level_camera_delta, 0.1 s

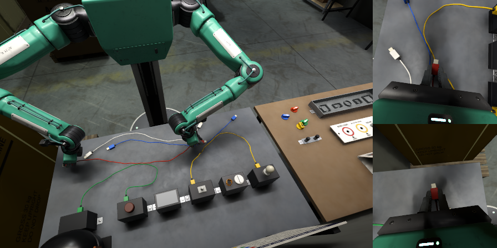R -558 774 324, -48 86 -17, -33 0 94, 17. L 67 770 437, 49 87 9, 20 -1 -98, 17. Base. Camera 831, 0 82 58, 100 1 0

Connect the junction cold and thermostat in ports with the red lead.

R533470495500485500483 L510470492500515500483 B500500500
